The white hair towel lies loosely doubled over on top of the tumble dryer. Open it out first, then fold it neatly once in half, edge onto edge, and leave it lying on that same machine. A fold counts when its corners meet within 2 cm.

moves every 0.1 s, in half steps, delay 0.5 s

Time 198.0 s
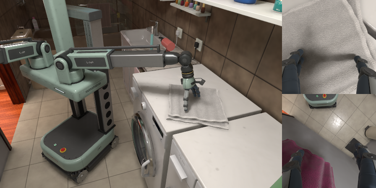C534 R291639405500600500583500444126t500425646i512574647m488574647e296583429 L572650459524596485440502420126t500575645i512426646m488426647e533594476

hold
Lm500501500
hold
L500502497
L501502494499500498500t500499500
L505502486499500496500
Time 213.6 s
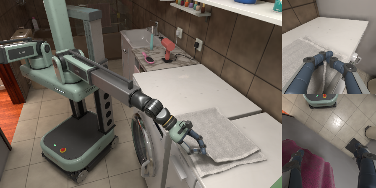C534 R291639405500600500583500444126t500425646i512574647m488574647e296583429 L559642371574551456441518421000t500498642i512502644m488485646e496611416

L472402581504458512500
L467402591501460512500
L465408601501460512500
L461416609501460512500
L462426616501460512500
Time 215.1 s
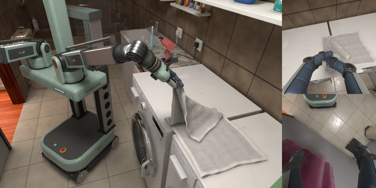C534 R291639405500600500583500444126t500425646i512574647m488574647e296583429 L540601425570569519513514402000t500497642i512502644m488485646e482567430

L457540627495462509500
L459552623495462509500
L461562619495460509500
L463572612495460509500
L466582606492460509500
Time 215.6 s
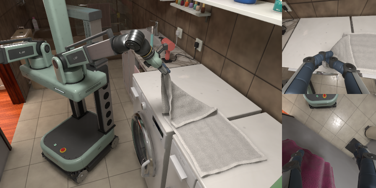C534 R291639405500600500583500444126t500425646i512574647m488574647e296583429 L531601454557575534537513408000t500497642i512503644m488484646e478566448

L469588593492460509500
L473592582491460507500
L479590564492464506500
L482588552492466506500
L487582538494470505500
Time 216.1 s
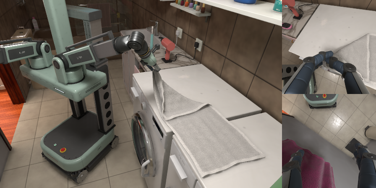C534 R291639405500600500583500444126t500425646i512574647m488574647e296583429 L522613480541580544560513421000t500496642i512503644m488484646e478574466

L489578529494472505500
L493570521494476502500
L495560517494480502500
L495546514496484501500
L496534511497488502500
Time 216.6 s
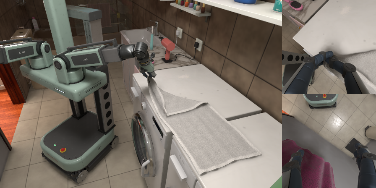C534 R291639405500600500583500444126t500425646i512574647m488574647e296583429 L517635498522585548580512442000t500496642i512503644m488484646e481591480

L497518505
hold
hold
hold
Lt500478483i500518489
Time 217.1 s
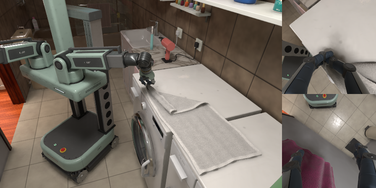C534 R291639405500600500583500444126t500425646i512574647m488574647e296583429 L515648502513587548588512454000t500496642i512503644m488484646e484599482

Lt500489491i500508494m500517492
Lt500512501i500487501m500502498
Lt500524503i500474503m500491500
Lt500531504i500477503m500488501
Lt500534505i500477504m500487501
Lt500516502i500487502m500494501
Lt500504500m500498500
Li500496500
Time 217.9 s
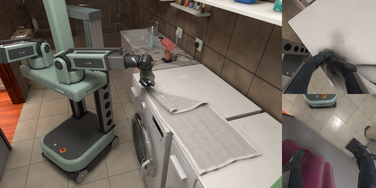C534 R291639405500600500583500444126t500425646i512574647m488574647e296583429 L515650503511587548589512456000t500499641i512501643m488485646e485601483

Lt500497500m500501500
hold
hold
L497488500t500507500i500492500m500493500
L499478498t500507500m500493500
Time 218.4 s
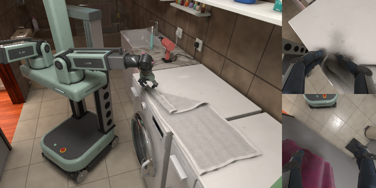C534 R291639405500600500583500444126t500425646i512574647m488574647e296583429 L515650503511587548589512456038t500530645i512476647m488473647e485601483

L499462498
L500450497499504498500t500505500i500495500m500495500
L502442493497510500500t500511500i500489500m500489500
L505440486498516501500
L509446475497524502500
L513454467496532501500
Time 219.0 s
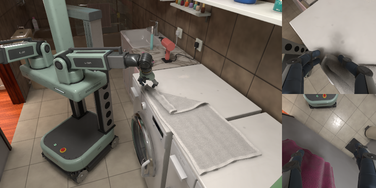C534 R291639405500600500583500444126t500425646i512574647m488574647e296583429 L515648502511587547589512456047t500533645i512469646m488469647e485599483

L514462463496538501500
L516466462494542502500
L516470459494544502500
L518470458494544502500
L518472455493546501500
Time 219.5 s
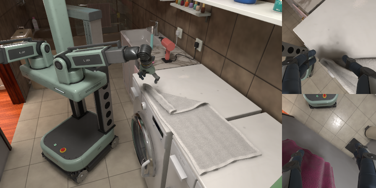C534 R291639405500600500583500444126t500425646i512574647m488574647e296583429 L516637499515588545584512447069t500543645i512458647m488458647e485590482

L520472457493546501500
L518472458493546501500
L518470458494544502500
L518472458494544502500
L518474458494546502500
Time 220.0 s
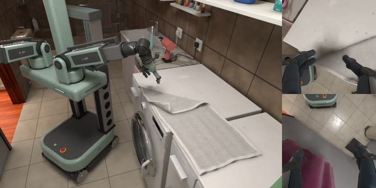C534 R291639405500600500583500444126t500425646i512574647m488574647e296583429 L521631491526590534564511423070t500544645i512457646m488457647e483584480

L519476460493546501500
L519478462496546501500
L522482463496546501500
L520486464497546500500
L520488464497546500500
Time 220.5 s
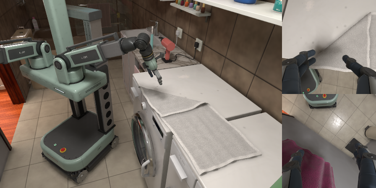C534 R291639405500600500583500444126t500425646i512574647m488574647e296583429 L525626481534592520535507406070t500544645i512457646m488457647e483579479

L519490462497546500500
L519490462496544501500
L522490463496544501500
L520490464497546500500
L521490466497546500500
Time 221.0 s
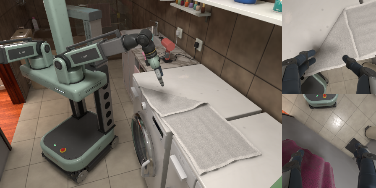C534 R291639405500600500583500444126t500425646i512574647m488574647e296583429 L530622472538593503498504400070t500544645i512457646m488457647e486574479

L520490464497546500500
L522490463498546501500
L522490463498546501500
L521490466498544501500
L518490468497540500500
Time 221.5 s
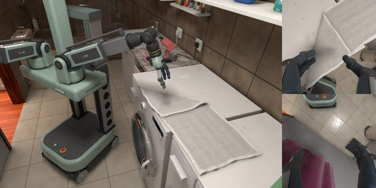C534 R291639405500600500583500444126t500425646i512574647m488574647e296583429 L534620464536593490468502405070t500544645i512457646m488457647e490573479

L516490472497536500500
L513492477497528500500
L509494483497522500500
hold
hold
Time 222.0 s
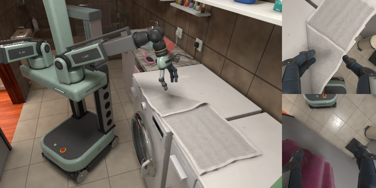C534 R291639405500600500583500444126t500425646i512574647m488574647e296583429 L539619456530593478439501421070t500544645i512457646m488457647e498571478

hold
hold
L495502497499504498500t500488500i500512500m500512500
L491510495496508495500
L485524487494512492500t500488500i500512500m500512500
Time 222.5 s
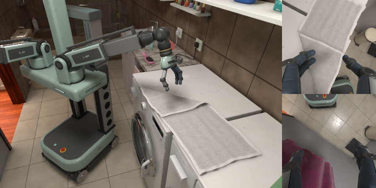C534 R291639405500600500583500444126t500425646i512574647m488574647e296583429 L542618452525592471426500433070t500544645i512457646m488457647e504570478

L479536483490518487500t500496499i500503499m500503499
L473548478488522484500t500485497i500511498m500511498
L470556475485526481500t500495499i500504499m500504499
L468560472484530480500t500484496i500513498m500513497
L467562470483530478500t500505502i500498501m500498501
L467562470483530478500
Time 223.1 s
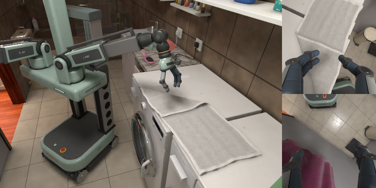C534 R291639405500600500583500444126t500425646i512574647m488574647e296583429 L540621450527591468423500437047t500532645i512468647m488468647e502573478

L468560472484530480500
L470554475485528481500
L474548480488524484500t500501500
L479538483489518489500
L485526487491514492500
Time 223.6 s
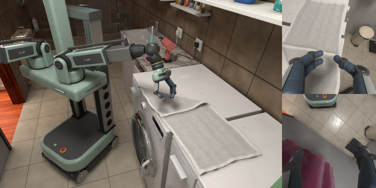C534 R291639405500600500583500444126t500425646i512574647m488574647e296583429 L534633444531582453412506453029t500523644i512476645m488476645e494587481

L491514492495508494500
hold
hold
hold
L500502503
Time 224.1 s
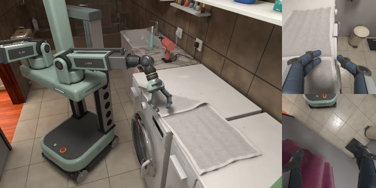C534 R291639405500600500583500444126t500425646i512574647m488574647e296583429 L529645438530573439406514469040t500529646i512472646m488472647e487603485

L498506504498496501500
L499512506497494500500
L498518507497494500500
L499522506499494498500
L498522504
L500520503
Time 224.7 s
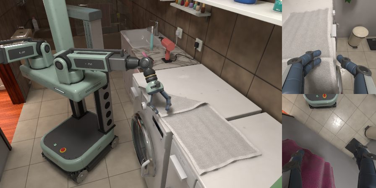C534 R291639405500600500583500444126t500425646i512574647m488574647e296583429 L528646438530572438405515471040t500529646i512472646m488472647e486604485

L498516501
L498512501
L498508501
hold
hold
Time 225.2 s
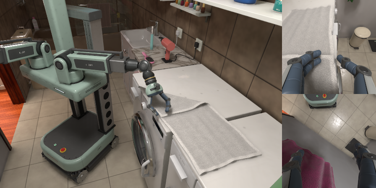C534 R291639405500600500583500444126t500425646i512574647m488574647e296583429 L529650439533571438407515467040t500529646i512472646m488472647e485608486

hold
Lt500495500i500504500m500505500
hold
Lt500495500i500504500
L497498500t500495500i500504500m500505500
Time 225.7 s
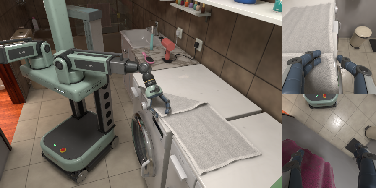C534 R291639405500600500583500444126t500425646i512574647m488574647e296583429 L529653439534571438407515467040t500529646i512472646m488472646e485610486

Lt500495500i500504500m500505500
L497498500498498501500t500495500i500504501m500506500
Lt500495500i500504501m500506500
Lt500495500i500504500m500506499
Lt500495500i500506500m500507499
Lt500495500i500506500m500507499
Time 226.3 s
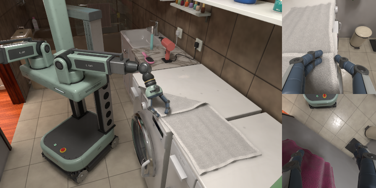C534 R291639405500600500583500444126t500425646i512574647m488574647e296583429 L529653439534571438407515467030t500523646i512477646m488475647e485610486

Lt500495500i500505500
Lt500495500i500506500m500506500
Lt500495500i500506500m500506500
Lt500495500i500506500
Lt500495500i500506500m500507499
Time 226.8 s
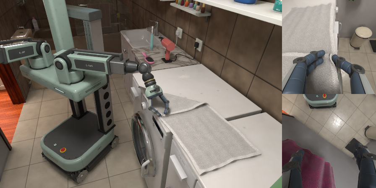C534 R291639405500600500583500444126t500425646i512574647m488574647e296583429 L529652439534571438407515466018t500515646i512483647m488479647e484610486

Lt500495500i500506500m500508499
Lt500495500i500506500m500503499
Lt500494499i500507499
Lt500493497i500508497m500507498
Lt500481489i500518491m500517494
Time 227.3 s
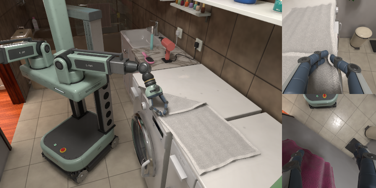C534 R291639405500600500583500444126t500425646i512574647m488574647e296583429 L529652440534571438407515466005t500508646i512491647m488482648e484610486

Lt500470480i500526485m500526489
Lt500468477i500529483m500526487
hold
Lt500470478
hold
hold
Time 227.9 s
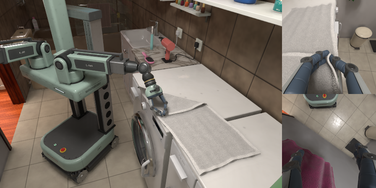C534 R291639405500600500583500444126t500425646i512574647m488574647e296583429 L529652440534571438407515466000t500504646i512493648m488489646e484610486

hold
L498496501
L500488503
L501476504
L503466508
L505460509
L506458511
L505464509
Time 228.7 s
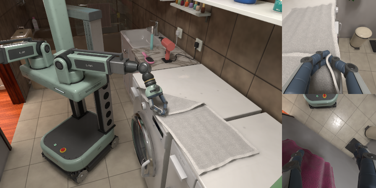C534 R291639405500600500583500444126t500425646i512574647m488574647e296583429 L529652440534571438407515466000t500503645i512494648m488491645e484610486

L503472508
L501482504
hold
hold
hold
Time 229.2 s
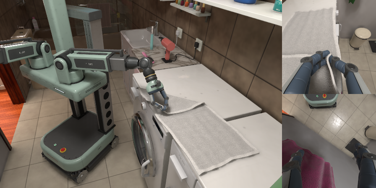C534 R291639405500600500583500444126t500425646i512574647m488574647e296583429 L530645441534571438407514466000t500503645i512494648m488491645e485605487

hold
hold
hold
L499498498
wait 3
L499494508500496500500
L500488516500490500500
L502478529503480500500
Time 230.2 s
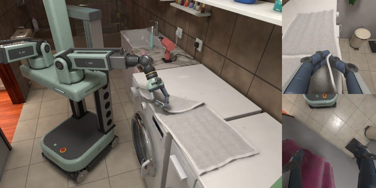C534 R291639405500600500583500444126t500425646i512574647m488574647e296583429 L530643442534571438407514466000t500503645i512494648m488491645e486603488

L504470538503472500500
L507464548503464500500
L508462555503460500500
L508460559503456500500
L510460558503454500500
L512462557503454500500
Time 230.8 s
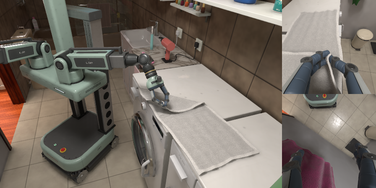C534 R291639405500600500583500444126t500425646i512574647m488574647e296583429 L531641445538571441410514459000t500503645i512494648m488491645e484602489

L515466555503454500500t500471479
L516470553503454500500
L518474552500454500500
L518474552500454500500
L518476552500454500500
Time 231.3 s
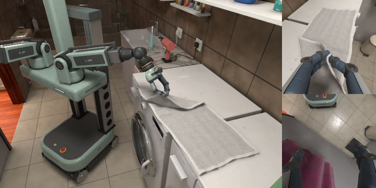C534 R291639405500600500583500444126t500425646i512574647m488574647e296583429 L533633457553573456426515435000t500503645i512494647m488491645e478595491

L519478551502454499500
L519480551500452497500
L521484552502452496500
L521488552501454494500
L522494551502454493500
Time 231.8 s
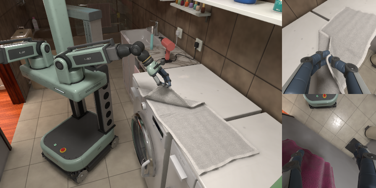C534 R291639405500600500583500444126t500425646i512574647m488574647e296583429 L537628469564573477451515414000t500502645i512494647m488491645e475590491

L522498551501454492500i500527484
L522500551501454492500
L522502554503454490500
L523504556503456490500
L525508554504456489500
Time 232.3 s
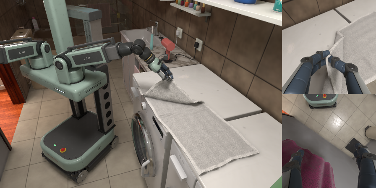C534 R291639405500600500583500444126t500425646i512574647m488574647e296583429 L543625481570571502487516402000t500502644i512494647m488491645e477588489

L527516557506456488500
L530524561509456488500
L532530564512458486500
L534536563513460485500
L532542561515464483500
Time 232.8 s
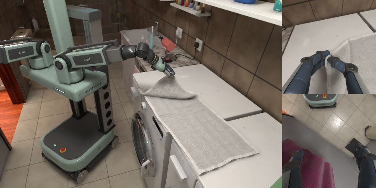C534 R291639405500600500583500444126t500425646i512574647m488574647e296583429 L547626492570567524517517403000t500502644i512494647m488491645e481590486

L533544558515466483500
L528548555513470485500
L525548549512474486500
L523550543513480487500
L523550536511484489500
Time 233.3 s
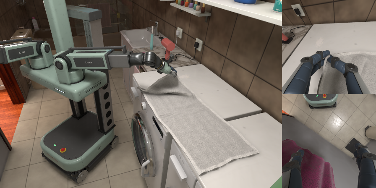C534 R291639405500600500583500444126t500425646i512574647m488574647e296583429 L555633507564557552550521416000t500502644i512495647m488491645e492601484

L522548531511488491500
L521544524508490494500
L516534518506492495500
L514524512
hold
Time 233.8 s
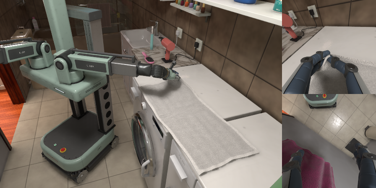C534 R291639405500600500583500444126t500425646i512574647m488574647e296583429 L560642517559546567566522428000t500502644i512495647m488491645e500613484

L502504503
hold
hold
hold
Lt500476483i500523486m500519490
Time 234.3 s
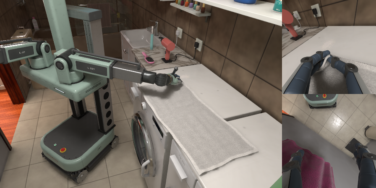C534 R291639405500600500583500444126t500425646i512574647m488574647e296583429 L565651521556540573571523433000t500502644i512495647m488491645e506624484

Lt500494494i500506494m500505496
Lt500517501i500486499m500489501
Lt500525502i500479500m500483502
Lt500529503i500476501m500482502
Lt500518501i500484500m500489501
Lt500506500i500494500m500496500
Lt500499500i500500501
hold
